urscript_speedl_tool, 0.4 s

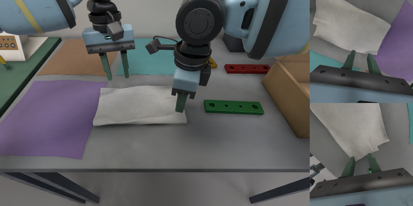R 69 302 261, -1 100 0, 26 0 97, 38. L -104 274 338, 3 99 -16, -98 0 -21, 36. Base. Head 0 50. Camera 346, 0 77 64, 100 0 0

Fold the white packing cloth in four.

speedl(in_tool([0.019, -0.007, 0.067, 0.00, -0.02, -0.40]), a=5) # right
rq_move(166) # right
speedl(in_tool([0.029, 0.031, 0.031, -0.07, -0.01, 0.46]), a=5) # left
rq_move(171) # left
set_base([0.000, 0.000, 0.000])
set_head([0.00, 0.00])
